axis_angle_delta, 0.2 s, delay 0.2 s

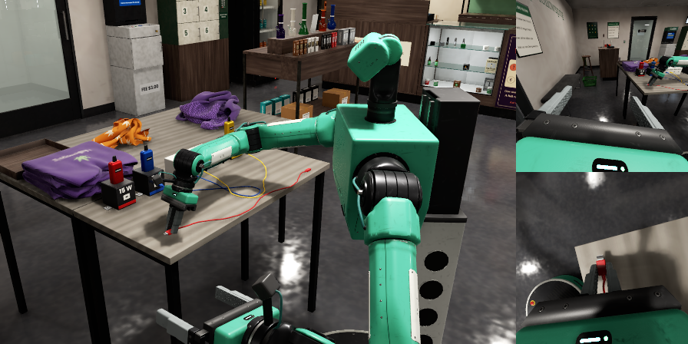R 635 -43 52, 25 29 -92, 76 -65 0, 16. L 450 621 301, 78 -62 -7, -62 -76 -21, 110. Base. Camera 340 1203 772, 2 -92 -39, -100 -3 1

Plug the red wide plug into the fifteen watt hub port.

right position: 8.3 -6.0 1.6; rotation: -0.02 -0.03 -1.00 13.4; gripper: 0.0
left position: 0.1 -0.1 0.0; rotation: 0.99 -0.12 -0.01 0.1
base: 0.0 0.0 0.0
